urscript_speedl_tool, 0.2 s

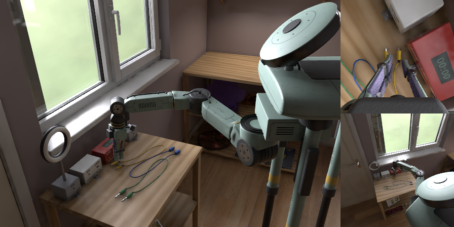R -277 849 1210, -11 99 -8, -57 0 82, 24. Base. Camera 1664, -2 47 88, 100 3 0

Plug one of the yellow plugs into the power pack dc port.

speedl(in_tool([-0.005, 0.009, 0.064, 0.01, 0.00, -0.09]), a=5)
rq_move(204)
set_base([0.000, 0.000, 0.00])
